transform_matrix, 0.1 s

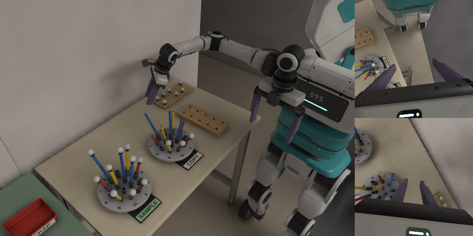R 460 -603 202, 27 -27 -92, -48 -87 12, 42. L 372 -29 356, 0 0 -100, 0 100 0, 128. Base. Camera 1049 285 988, -50 -57 -65, -75 66 0
right matrix: 0.835 -0.478 0.274 0.460 -0.408 -0.871 -0.275 -0.603 0.370 0.117 -0.922 0.202; gripper: 0.042
left matrix: -1.000 0.000 0.000 0.372 0.000 1.000 -0.001 -0.029 0.000 -0.001 -1.000 0.356; gripper: 0.128
base: 0.000 0.000 0.000

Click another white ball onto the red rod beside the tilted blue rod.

right matrix: 0.829 -0.476 0.294 0.431 -0.407 -0.874 -0.266 -0.641 0.383 0.101 -0.918 0.183
left matrix: -1.000 0.000 0.000 0.372 0.000 1.000 0.000 -0.029 0.000 0.000 -1.000 0.356
